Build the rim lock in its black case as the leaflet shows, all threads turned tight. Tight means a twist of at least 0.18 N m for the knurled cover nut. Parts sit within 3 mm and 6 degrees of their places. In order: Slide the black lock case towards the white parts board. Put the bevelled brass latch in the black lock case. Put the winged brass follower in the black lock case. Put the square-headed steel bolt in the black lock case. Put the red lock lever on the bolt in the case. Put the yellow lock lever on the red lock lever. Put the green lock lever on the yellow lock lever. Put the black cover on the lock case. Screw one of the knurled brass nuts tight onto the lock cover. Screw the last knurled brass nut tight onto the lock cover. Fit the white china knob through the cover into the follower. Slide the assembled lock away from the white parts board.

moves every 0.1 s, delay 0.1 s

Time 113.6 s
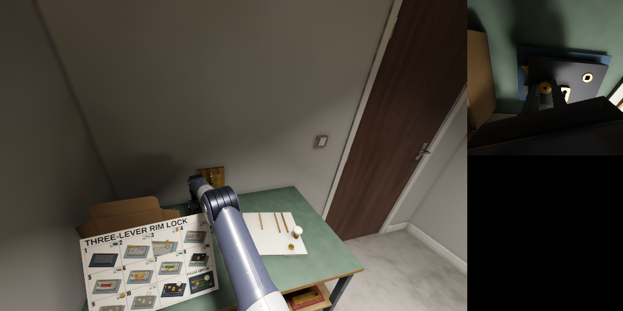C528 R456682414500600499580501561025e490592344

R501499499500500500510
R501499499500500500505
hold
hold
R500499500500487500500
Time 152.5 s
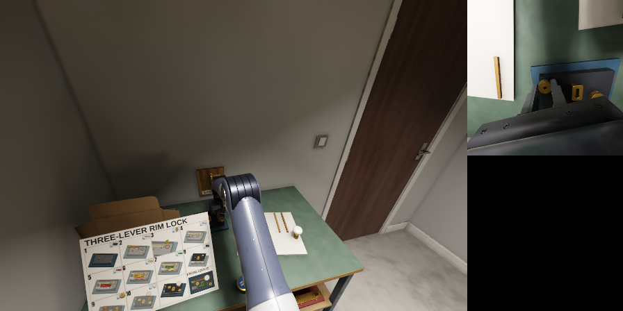C528 R484682412500600500406500465025e504580343

R500499499500556500500
R500499499500555500500
R500499499499556500500
R500499499499554500500
R500499499500555500500
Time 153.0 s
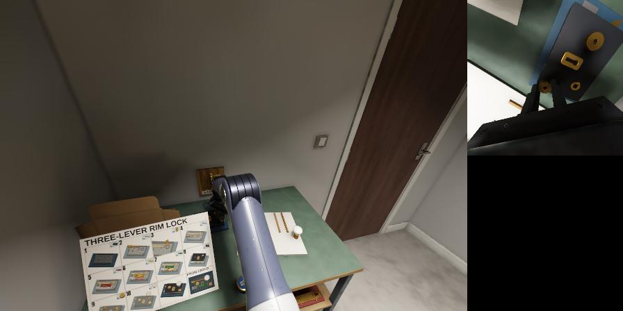C528 R484682412499600500423499564025e505580343

R500499499500555500500
R500499499500555500500
R500499499499554500500
R500499499499555500500
R500499499500555500500
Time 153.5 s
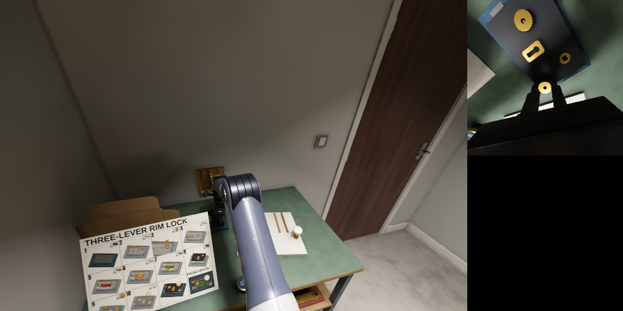C528 R484682412499600500516500599025e505580343

R500499499500555500500
R500499499500552500500
R500499499500532500500
hold
hold
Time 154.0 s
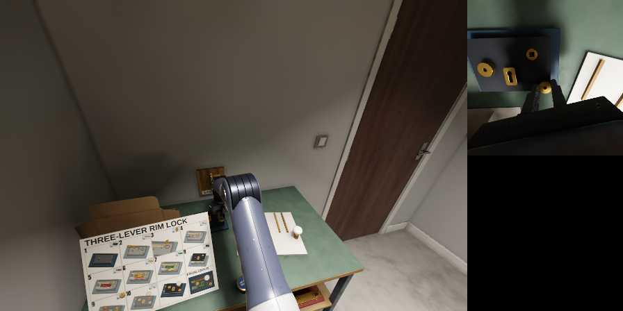C528 R484682412499600501587501549025e505579343

hold
R500499500500500500510
R500499500500500500506
R500499499
hold
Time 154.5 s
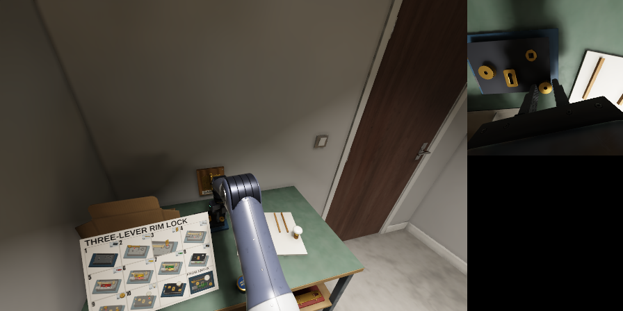C528 R484682413499600501588501547031e505579343

R501499499500487500500
R501499499500465500500
R501499499500451500500
R501499500500446500500
R501499500500445501500
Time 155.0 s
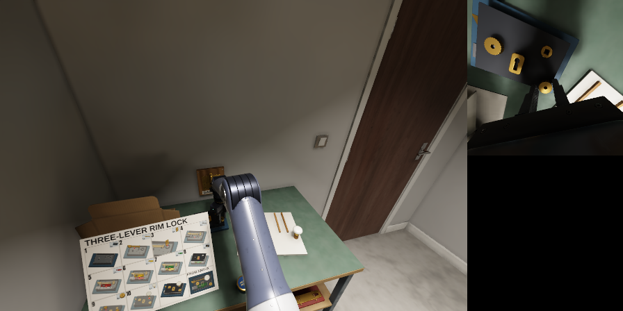C528 R484682412499600500550500586031e505579343

R500499499500445501500
R501499499501445500500
R501499499501444500500
R500499499500445501500
R500500499500446500500
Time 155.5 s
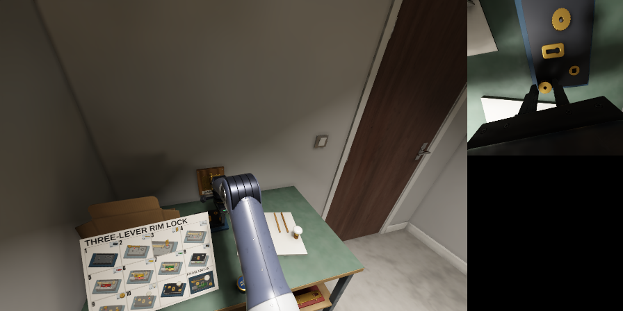C528 R484681412499600500450499587031e505579343

R501500500500445500500
R501499499500444500500
R501499499500445501500
R500499499501445501500
R501499500501446500500
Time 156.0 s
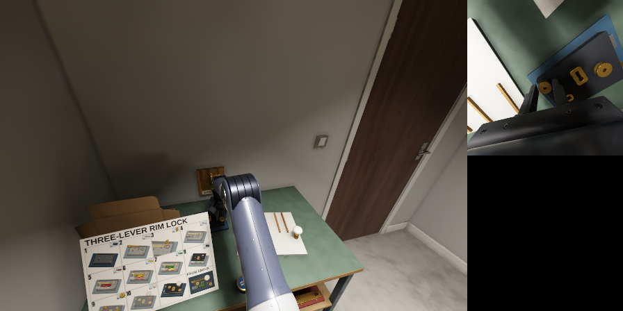C528 R484682412499600500400499500031e505580343

R501499499500445500500
R500500499500445500500
R500500499501445500500
R501499499501445500500
R501498499500445500500
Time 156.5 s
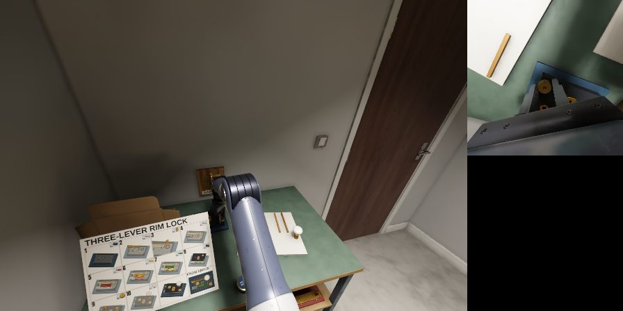C528 R483682412499600501449501414031e504579343

R501499500500445500500
R500500500500445500500
R501500499500444500500
R501499499500445501500
R501498499501445501500
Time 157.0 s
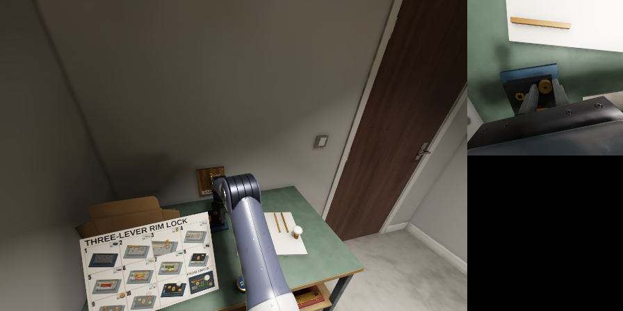C528 R484682412499600500549501413031e504580343

R500499499501445500500
R500499499501444500500
R501500499500444500500
R501499499500457500500
R500499499500480500500
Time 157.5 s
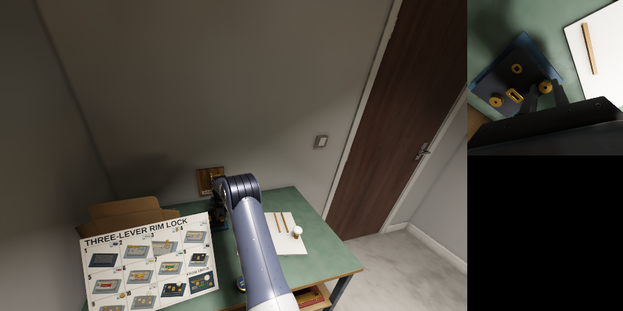C528 R484682412499600500600501496031e505579343

R500499500
hold
hold
R501499499500500500483
hold
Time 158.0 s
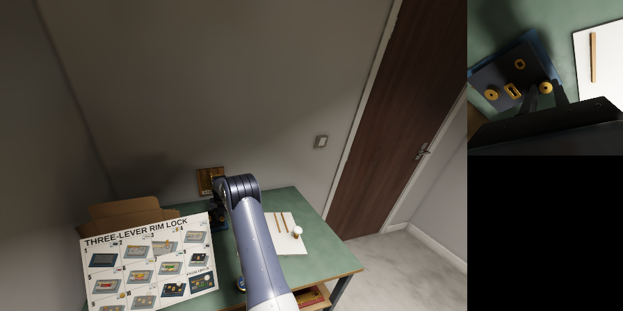C528 R483682413499600500600501506031e505580343

hold
hold
R500499499500513501500
R500499499500535501500
R500499499500549500500
